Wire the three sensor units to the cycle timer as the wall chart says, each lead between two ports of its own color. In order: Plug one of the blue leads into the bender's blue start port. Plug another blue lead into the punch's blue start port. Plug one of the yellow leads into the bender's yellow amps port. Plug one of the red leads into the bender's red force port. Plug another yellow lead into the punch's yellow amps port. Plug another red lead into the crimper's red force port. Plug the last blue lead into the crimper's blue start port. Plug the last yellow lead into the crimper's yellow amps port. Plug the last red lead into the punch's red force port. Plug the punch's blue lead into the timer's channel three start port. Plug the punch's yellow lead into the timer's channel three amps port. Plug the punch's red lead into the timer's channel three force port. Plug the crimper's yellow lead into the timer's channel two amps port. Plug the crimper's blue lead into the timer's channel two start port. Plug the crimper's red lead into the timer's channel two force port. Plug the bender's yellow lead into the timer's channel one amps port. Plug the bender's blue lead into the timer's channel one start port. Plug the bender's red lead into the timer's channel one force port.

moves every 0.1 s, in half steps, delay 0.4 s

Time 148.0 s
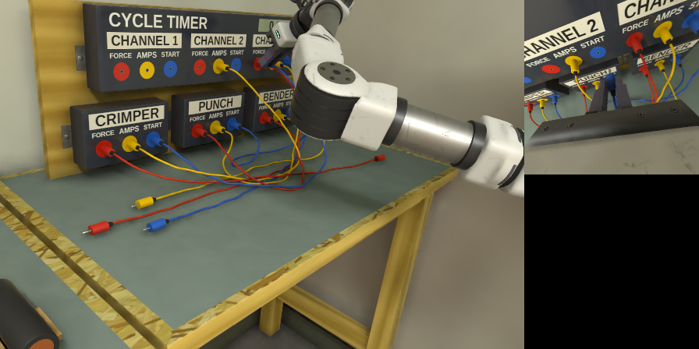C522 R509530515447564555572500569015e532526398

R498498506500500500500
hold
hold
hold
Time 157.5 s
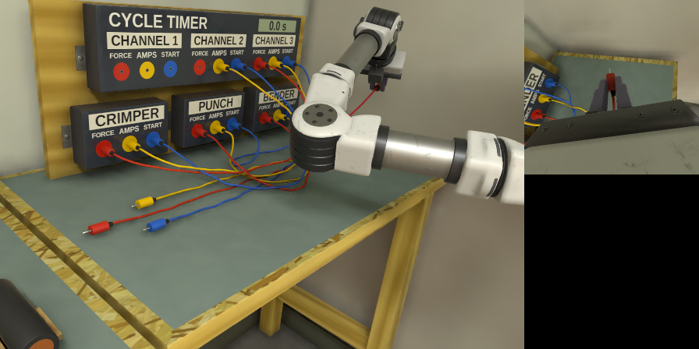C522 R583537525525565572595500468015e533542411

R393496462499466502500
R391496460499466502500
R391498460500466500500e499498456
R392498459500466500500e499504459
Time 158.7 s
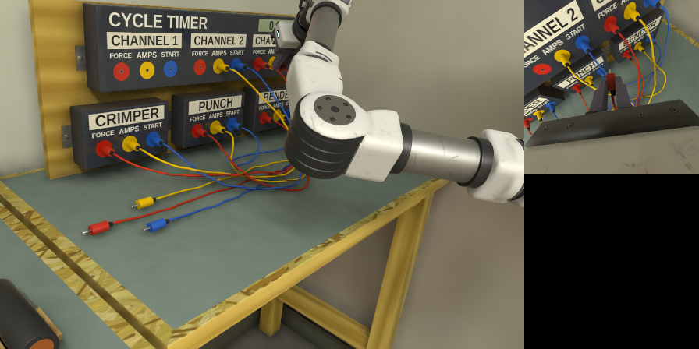C522 R517529501467564569590500543015e530534382

R427526513500474500500
R451520523500484503500
R475510523500492503500
R487504515
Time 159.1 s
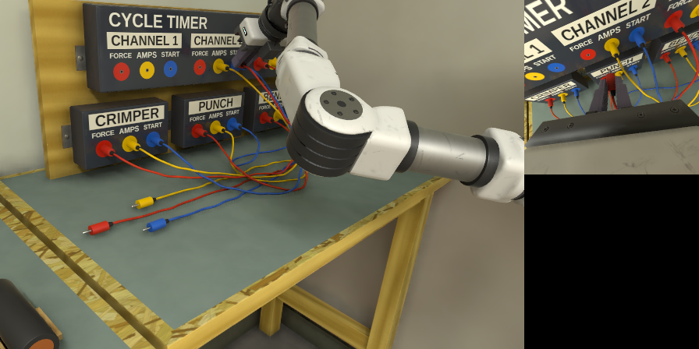C522 R494529493451565558577500564015e531532379

R493500508
hold
hold
hold
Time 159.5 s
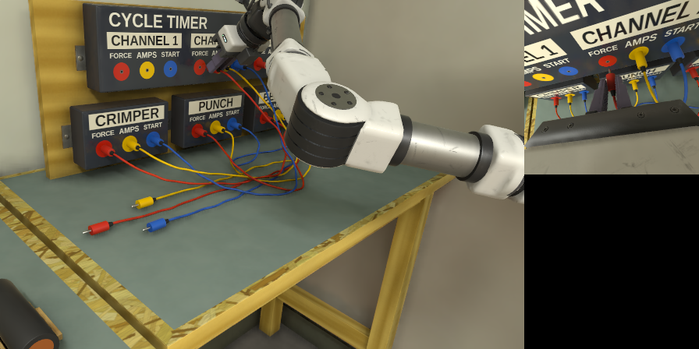C522 R482533497443564551567500574015e530531386

R497502503
R495506503
R492506503
R493502505
R491500508
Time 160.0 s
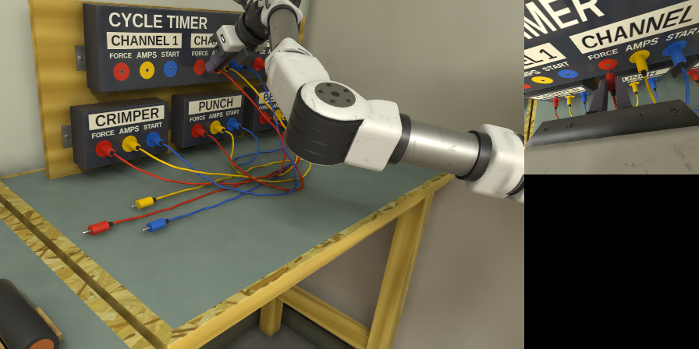C522 R481533498443564551567500574015e530531386

R488500511
R483500514
R480500520
R480500520502500501500
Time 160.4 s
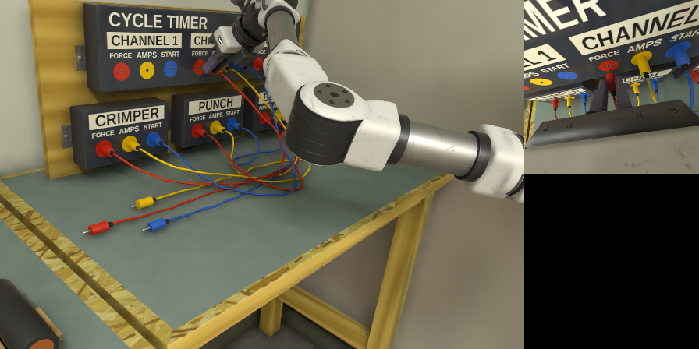C522 R480534498443564551567500574015e530532387

R481502518
R485502514
R487500512
R493502508
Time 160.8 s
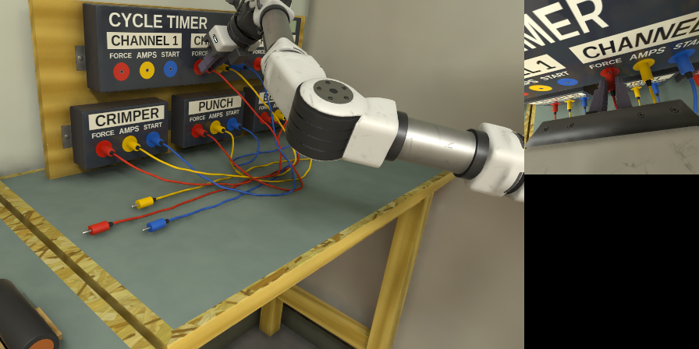C522 R477533501443565551567500574015e530531391

R499502502
R500502500
hold
R500500503500500500500
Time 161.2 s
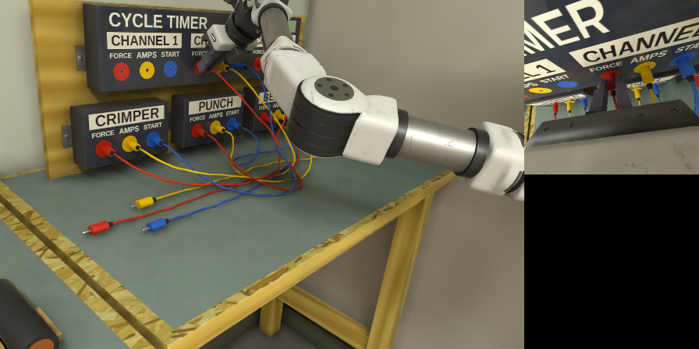C522 R476533501444566550567500574015e531531392

hold
hold
R502502501500502500511
hold
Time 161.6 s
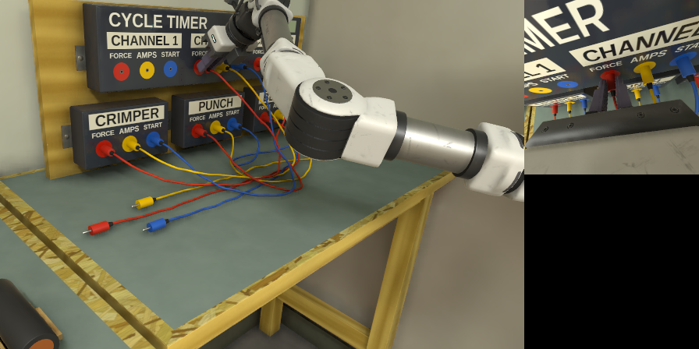C522 R476534501443564551567500574015e530531391

hold
R502500501500500500500
R501496498500500500516
R513486485
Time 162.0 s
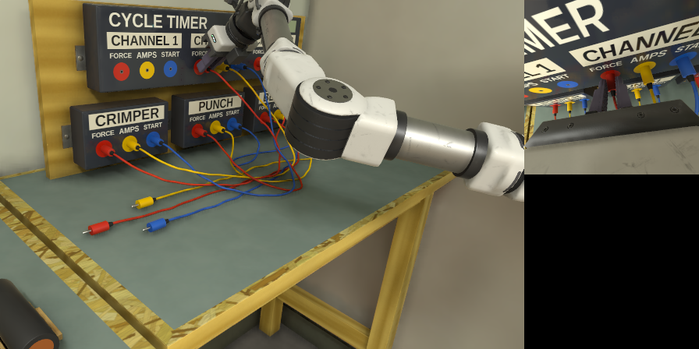C522 R476534501443564551567500574015e530531391

R526476470500498500500
R533468444500492500500
R527468423500484500500
R504482410500474500500
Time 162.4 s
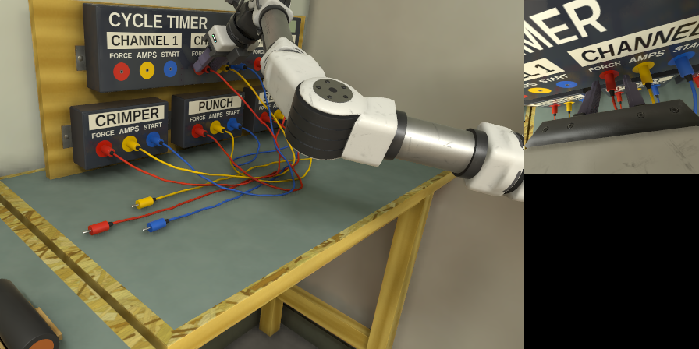C522 R477533501443564551567500574042e530531391

R480496408500466500500e505500451
R467506407500462500500e506500460
R466508409498462499500
R467506407498462499500
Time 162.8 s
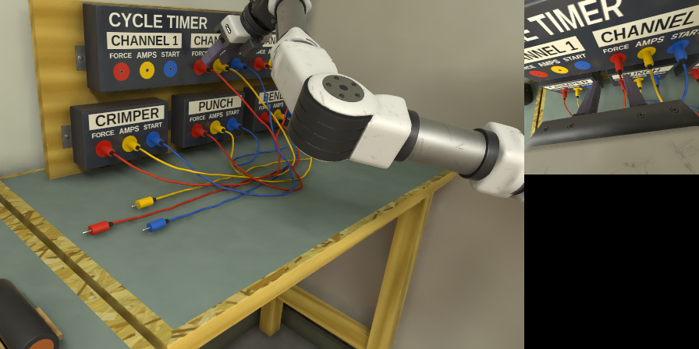C522 R483527488439564546561501580042e531528382

R468506409500462500500
R469510411500460500500
R472514414500462500500
R473518421500462500500
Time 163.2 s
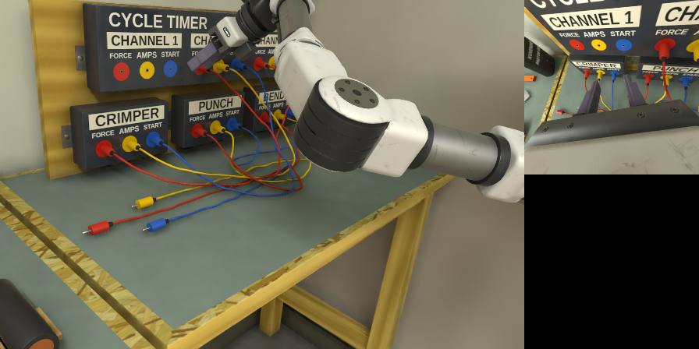C522 R477528468429564528537501593042e532527372

R475524428500462500500
R476532436497462500500
R479540445499462502500
R483550456500462500500e500494503
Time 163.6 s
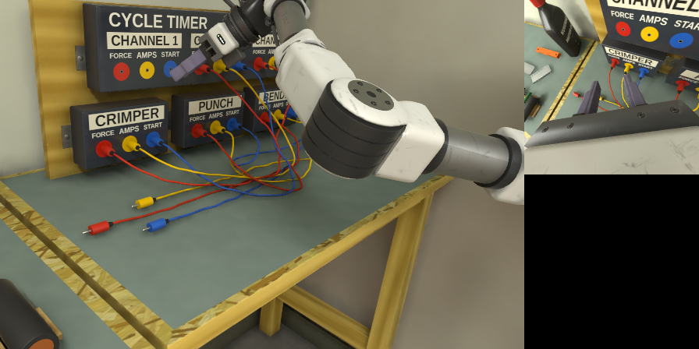C522 R470531449424564507509500600042e534526364

R483558464500462500500e501476511
R487564473499464502500e498478520
R490572481500464500500e494490532
R491580489500462500500e490496545
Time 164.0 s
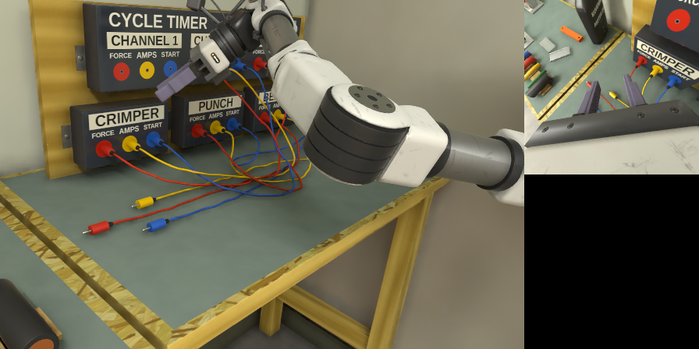C522 R465538436425564485480500598042e535527363

R493584496500462500500e489496555
R494586498500464500500e487510560
R494582498500464500500e490512560
R496570499500472500500e492518549
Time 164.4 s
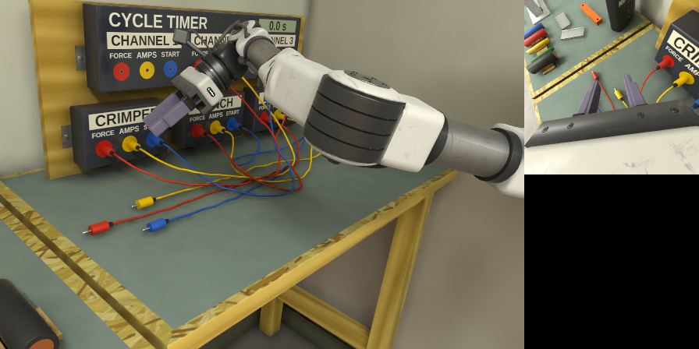C522 R462553431432564465454500589042e534524367

R500550500500482500500
R501530498500492500500
R500514500
R500506500500500500500
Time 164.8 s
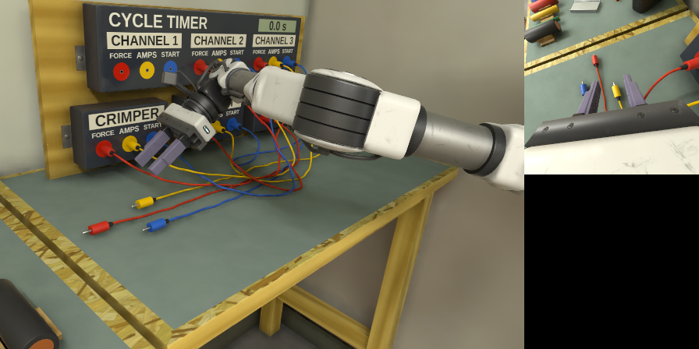C522 R461571430444564448432500573042e532525379

hold
hold
hold
R498514499500496500486
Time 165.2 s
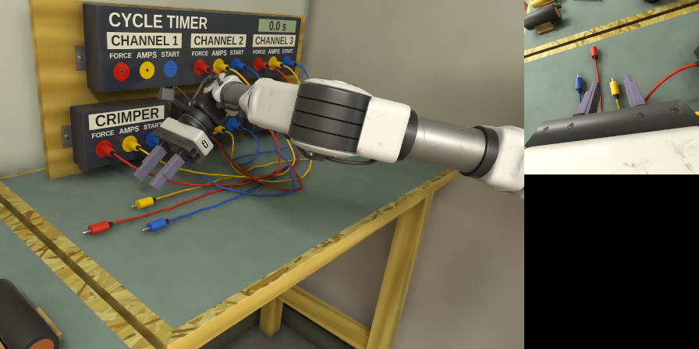C522 R461577430447564445428500569042e531529383

R498530499500494500500
R500536500500494500500
R500534500
R500528500
R500524500
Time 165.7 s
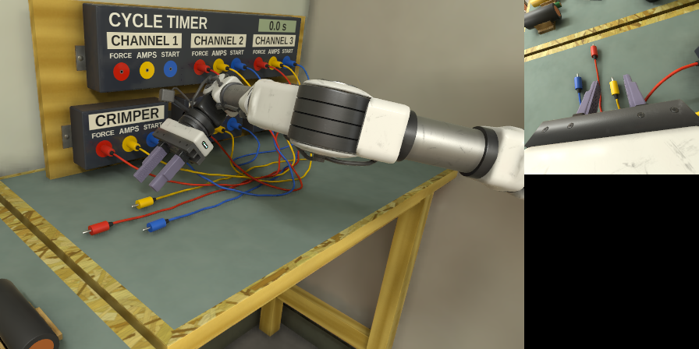C522 R461578430448564444427500568042e531529383

hold
R500504500
R500502500500500500472
hold
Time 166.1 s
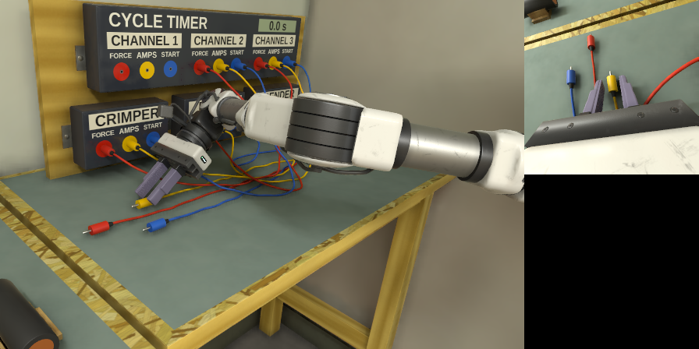C522 R460586430450564442425500566028e530534385

hold
hold
hold
hold
R501498498
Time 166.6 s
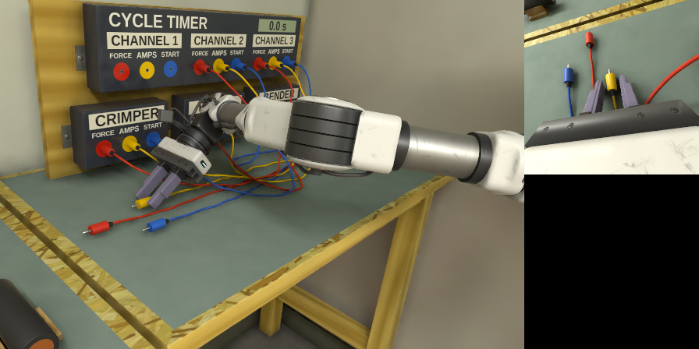C522 R460587430449564442425500566028e530534385

R500480500500502500500
R499456502500508500500
R498440506500520500500
R496438507500530500500
R495438509501534498500
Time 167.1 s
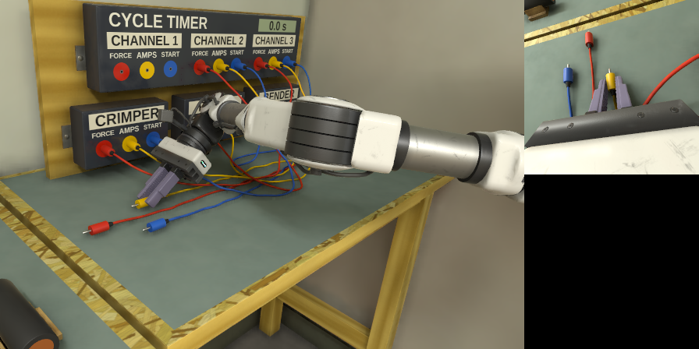C522 R460587430449564443425500566015e530534385

R495440509501536498500
R496440510500536500500
R497440513500536500500
R497440513500538500500
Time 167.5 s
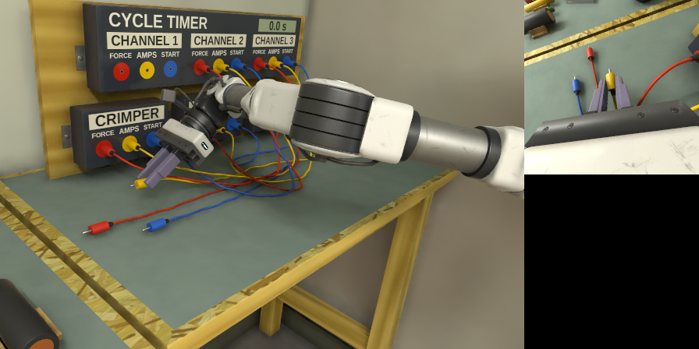C522 R460576431442564450435500576015e531527380

R498442514500538500500
R500446518501536498500
R501448523501536498500
R503448527500536500500
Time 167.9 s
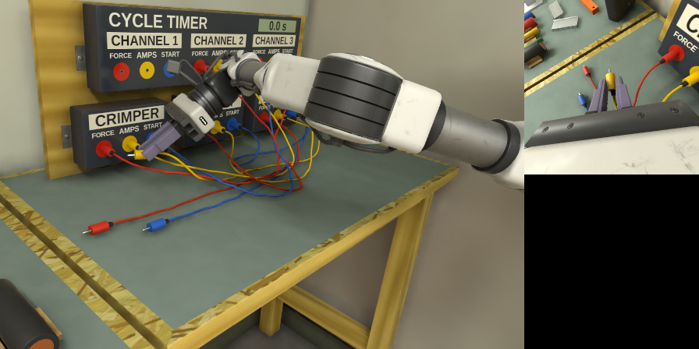C522 R459563434431564467457500590015e535519370

R503450530500536500500
R504452535500536500500
R505456539500536500500
R509460545501536498500
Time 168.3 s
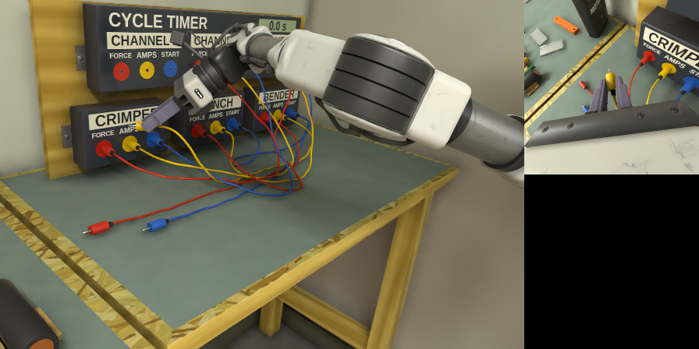C522 R459551438424564488484500599015e538514362

R512464547501538498500
R513466552500538500500
R512466553502536501500
R508472555502536501500
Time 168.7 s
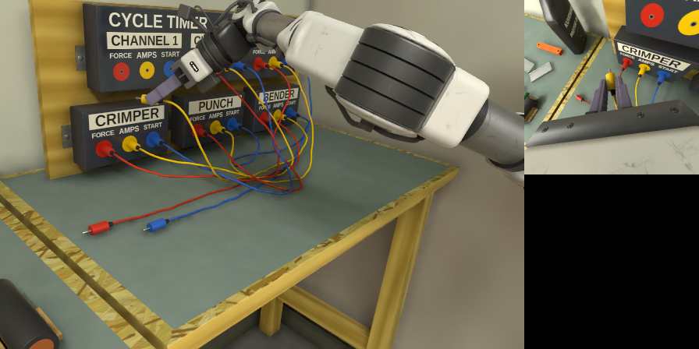C522 R461540445424564508511500599015e541511358

R502482549500536500500
R490502547500536500500
R480516544501536498500
R474518536500526500500
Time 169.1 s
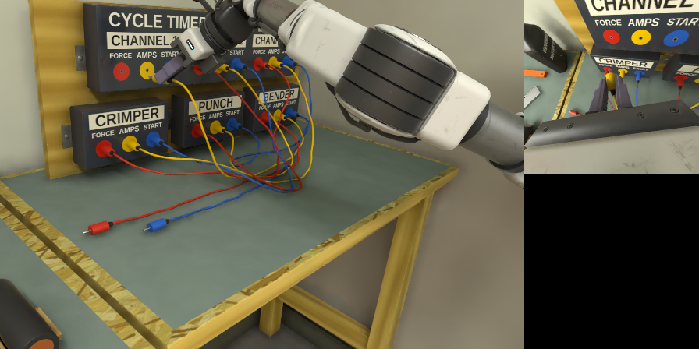C522 R464532456429564529538500593015e540512358

R475512529500516500500
R483506520
R491502511
hold
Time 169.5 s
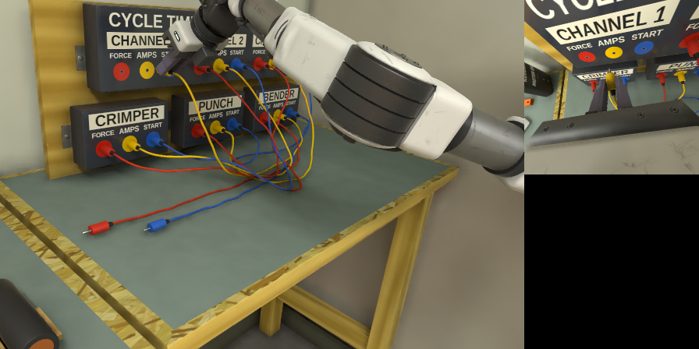C522 R462532466440564547561500579015e537517361

hold
R500500500
hold
R499500502
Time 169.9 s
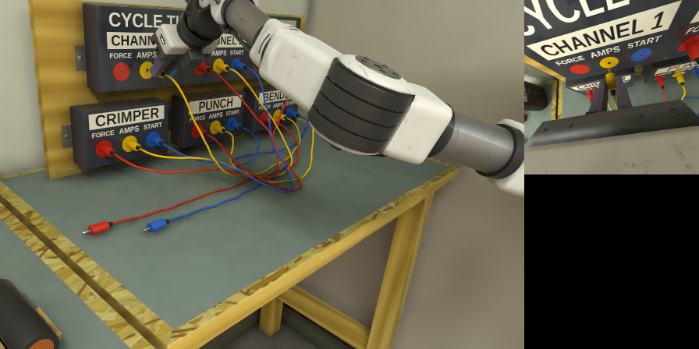C522 R458533471443564551567500574015e535520366

R495502506
R492504512
R488502514
R487500512
R484500515
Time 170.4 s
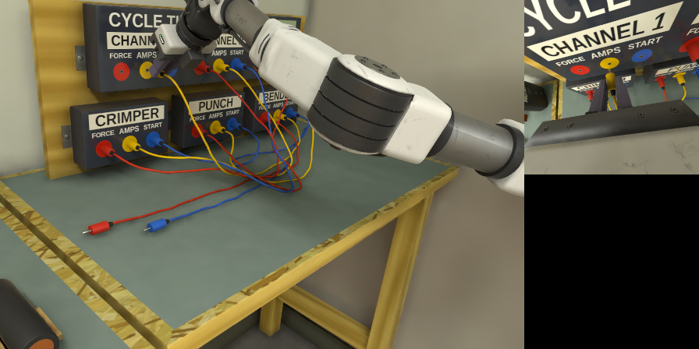C522 R457533471443564551567500575015e535520366

R479500518500500503500
R479500518
R480500517503500503500
hold
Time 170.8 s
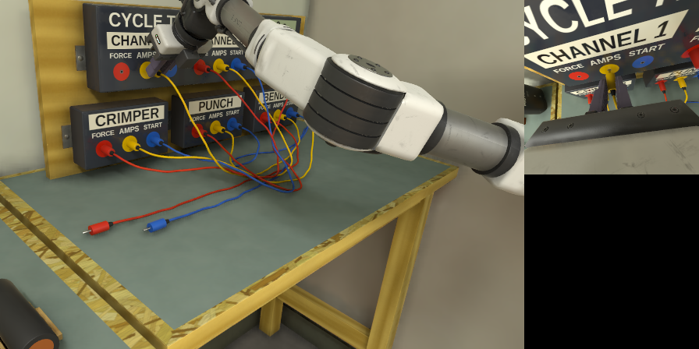C522 R455534474443565551567500575015e534520370

hold
R492500506
R499502502502500504500
R500502500
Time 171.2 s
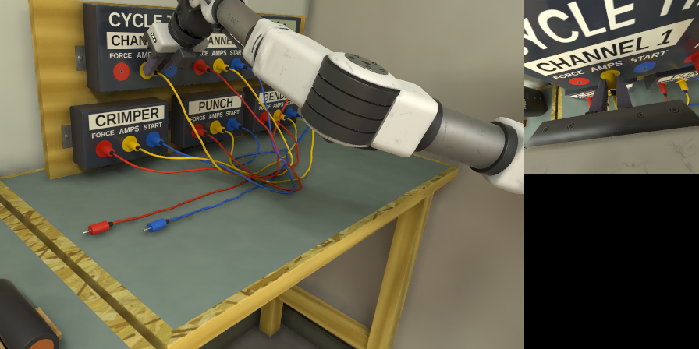C522 R453534475444565551567500574016e534521373

hold
hold
R499500502500500500511
hold
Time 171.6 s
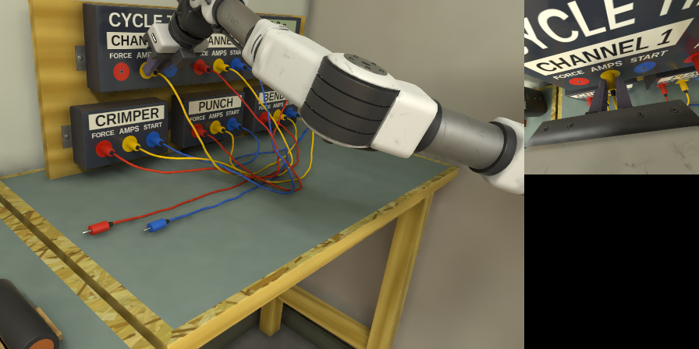C522 R453534475443564551567500575015e534520373

hold
hold
hold
hold
R509494492500500500516
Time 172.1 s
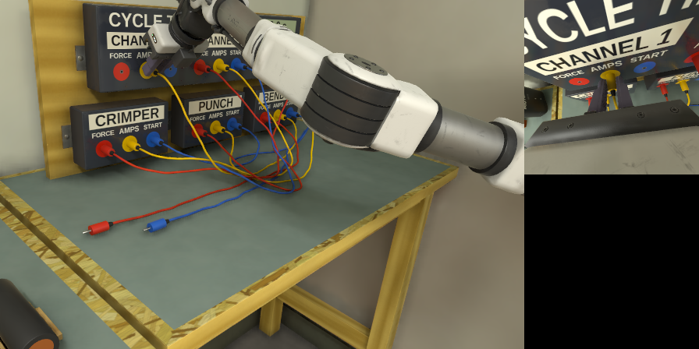C522 R453534475443564551567500575025e534520372

R523482480
R537470458501496498500
R544466435501488498500
R539474419500478500500
R524490415500468500500
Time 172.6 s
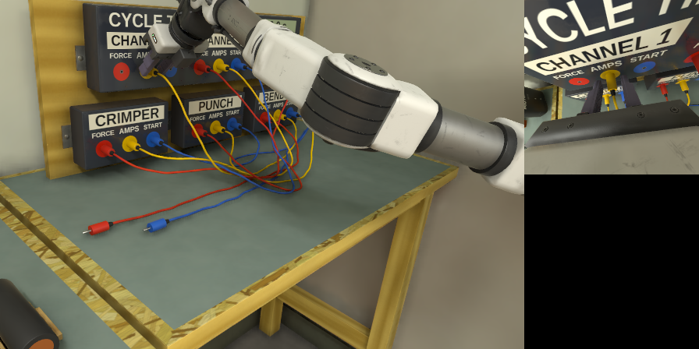C522 R454533475443564551567500575040e534520372

R513502416500462500500
R509508417500462500500
R507508419498462499500
R509510420498462499500e515500471
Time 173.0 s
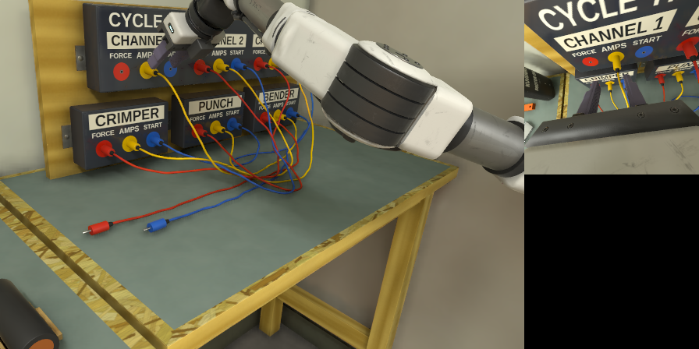C522 R462527462438564546560500580042e539515359

R509514423500462500500e507516474
R508518427500462500500
R507522434500462500500
R507528440498462499500
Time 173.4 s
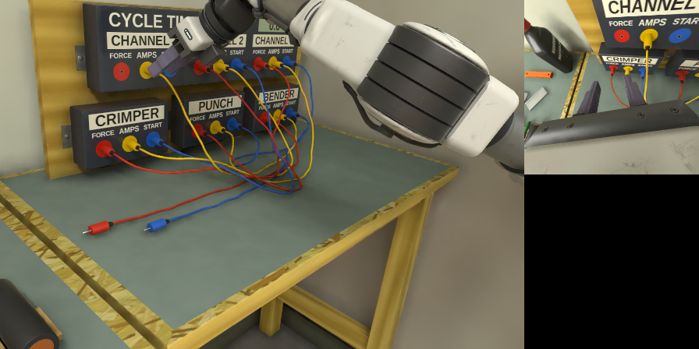C522 R464529444428564527535500594042e545510349

R508536446498462499500
R508542451500460500500
R507548458500460500500
R508554467497462500500
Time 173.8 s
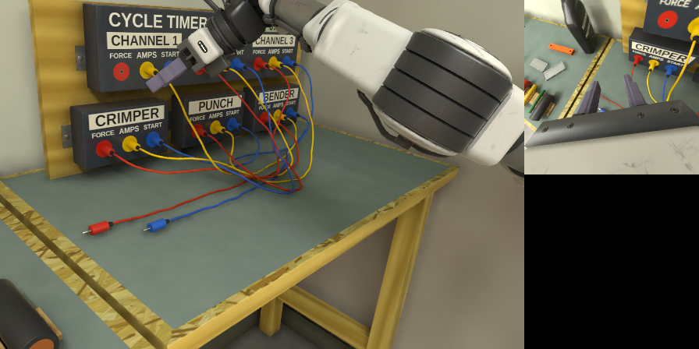C522 R466532428423564506508499600042e547511344

R507560474497462500500
R506566481500462500500
R505570486500462500500e476516537
R505574488500462500500e475516544
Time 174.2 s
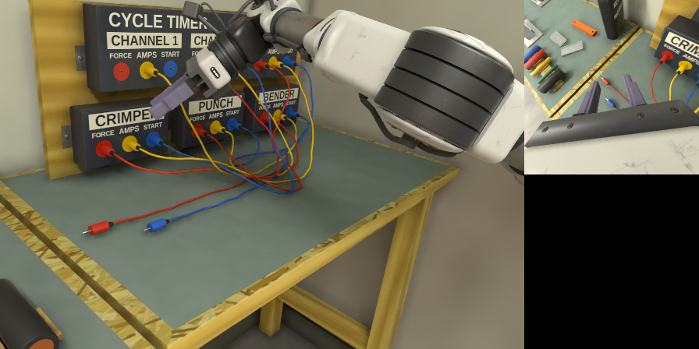C522 R468541418425564484478499598042e547511345

R506576490500462500500
R508578491498462499500
R507570492498466499500e477526544
R505558494500474500500e487510533
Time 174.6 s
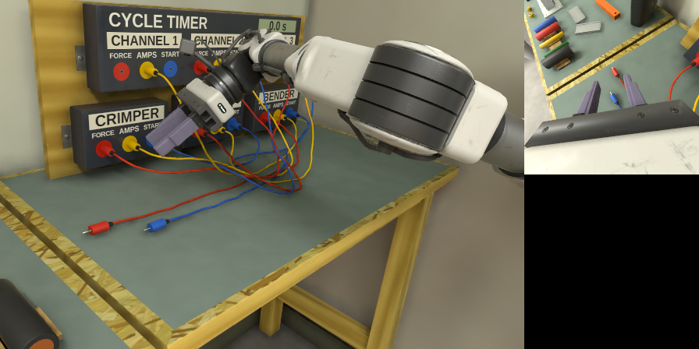C522 R469555413433564463452500588042e542514351

R504540495500484500500e493500523
R503522497500492500500e497494516
R500510500e502490504
hold
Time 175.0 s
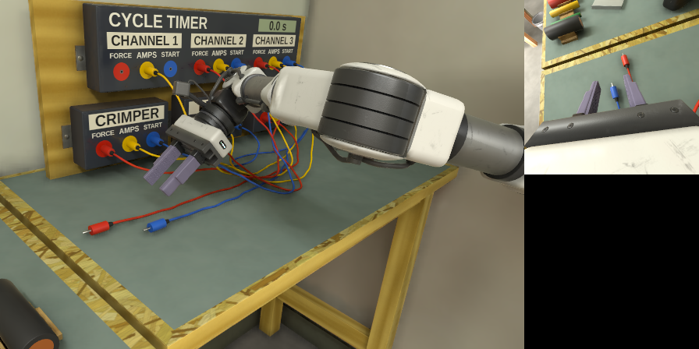C522 R470571411446564446430500571042e536520361

hold
hold
R503514500500500500486
R503528500
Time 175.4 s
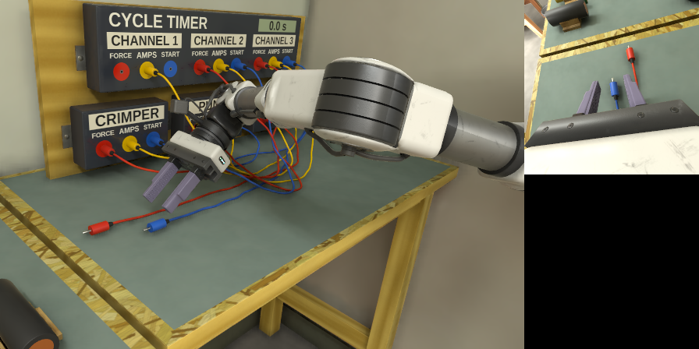C522 R471577410450564442424500565042e536520365

R502536501
R500534500500498500500
R500528500
R500522500
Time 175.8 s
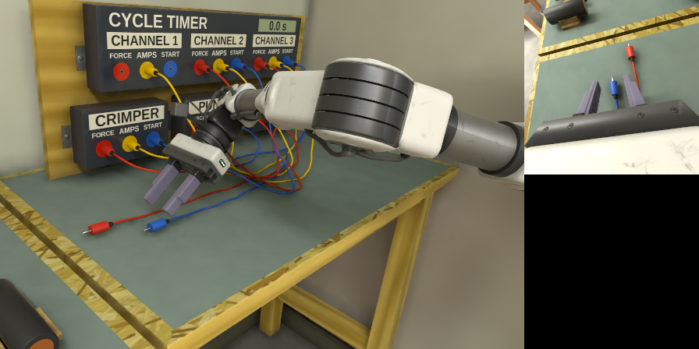C522 R471579410450564442424500565042e535520365

R502514501
hold
hold
R500500500500502500472
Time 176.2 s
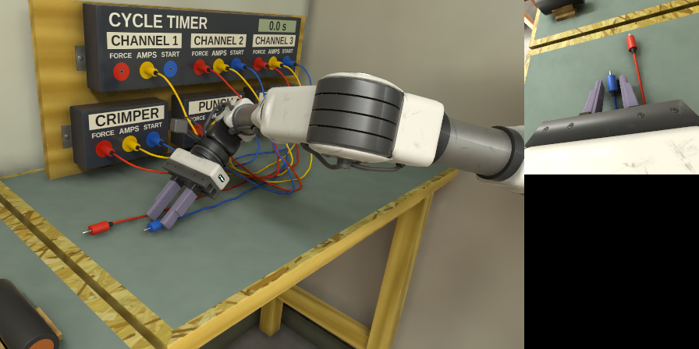C522 R471586410451564441424500564028e534524365

hold
hold
hold
hold
hold
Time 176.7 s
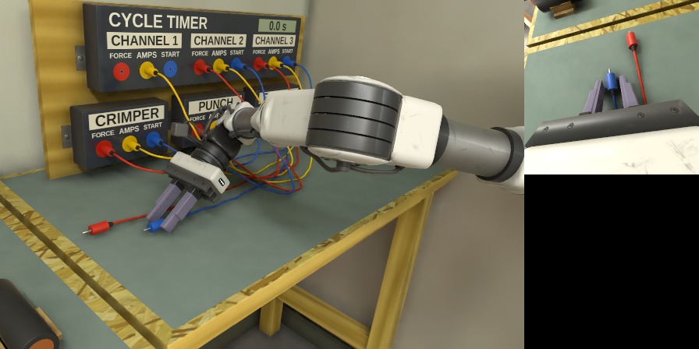C522 R471587410450564442424500565028e534525365

R500496500
R500476500500502500500
R499452502500506500500
R496428505500518500500
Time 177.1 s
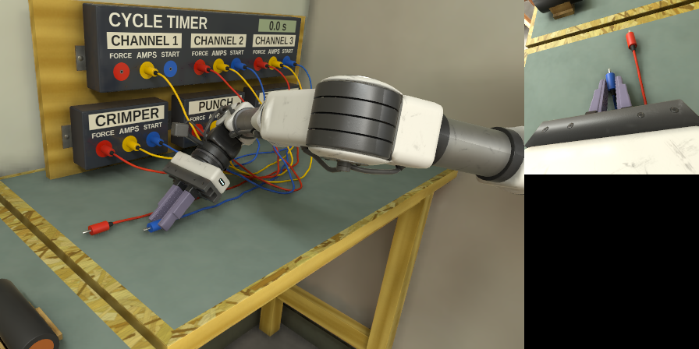C522 R471587410450564442424500565015e534525365

R493412508500528500500
R495406509501534498500
R495408509501538498500
R495410512500538500500e528480450
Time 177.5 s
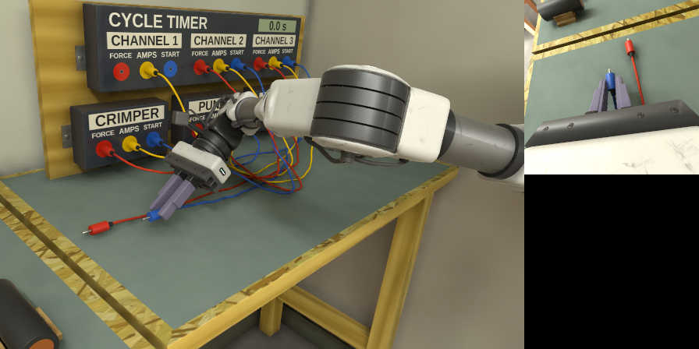C522 R471580411448564444427500568015e535522364

R495410514500538500500e524494452
R496418520500538500500e517506459
R498424527500536500500e514506469
R498434536500536500500e511500481
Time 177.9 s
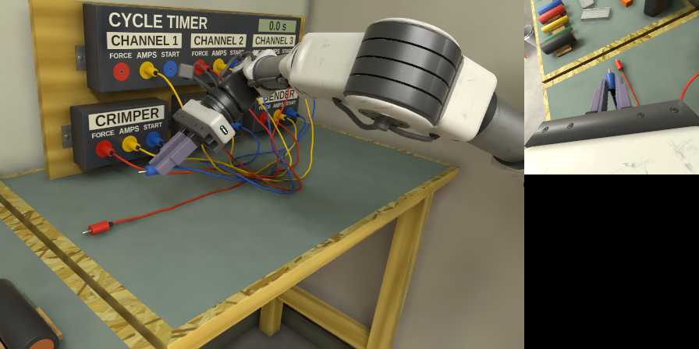C522 R470560413435564460447500585015e542510356

R499440544500538500500
R504450554500538500500
R505458561500538500500
R506468572502538501500
